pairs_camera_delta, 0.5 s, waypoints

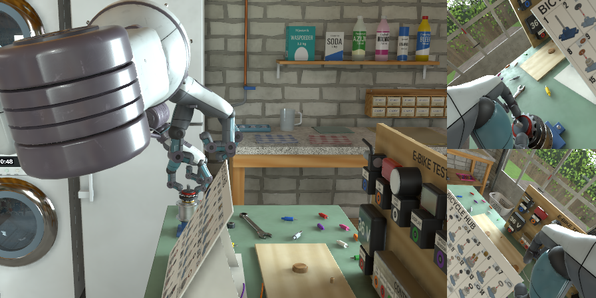R -34 27 991, -1 98 20, 93 -7 37, 25, tips 24 26 133, 25 90 135, 9 54 93. L -102 126 1590, -1 98 21, -99 -5 15, 20, tips 23 -29 134, 25 -84 137, 9 -56 78. Base. Camera 584, 1 -98 -21

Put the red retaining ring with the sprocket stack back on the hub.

R: position x=+0 y=+0 z=-1 grip=+1 thumb thumb_x=+0 thumb_y=+0 thumb_z=+0 index index_x=+0 index_y=+0 index_z=+0 middle middle_x=+0 middle_y=+0 middle_z=+0 | L: position x=+2 y=-2 z=+1 rotation rx=+0.4 ry=-22.2 rz=-5.1 grip=-15 thumb thumb_x=+1 thumb_y=-15 thumb_z=-7 index index_x=+3 index_y=+17 index_z=-9 middle middle_x=+0 middle_y=+0 middle_z=+0 | base forward=+0 left=+0 turn_left=+0.0
